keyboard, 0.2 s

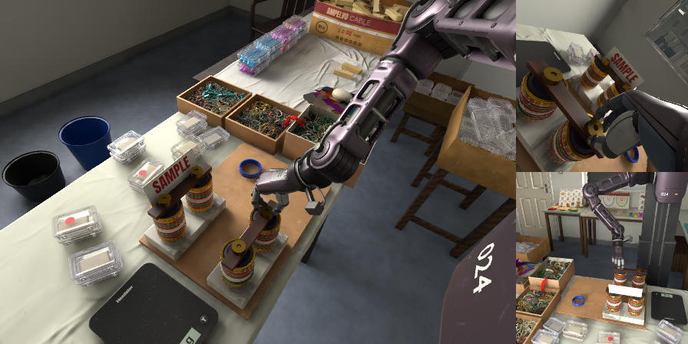R 61 521 378, 0 100 0, -94 0 34, 15, tips 14 24 104, 23 55 106, 4 49 104, -9 36 47, -18 35 43. Base. Camera 693, 6 73 68, 100 -8 0

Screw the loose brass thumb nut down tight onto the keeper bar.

> x13 thumb -8 -27 13 index 4 19 8 middle -1 6 2
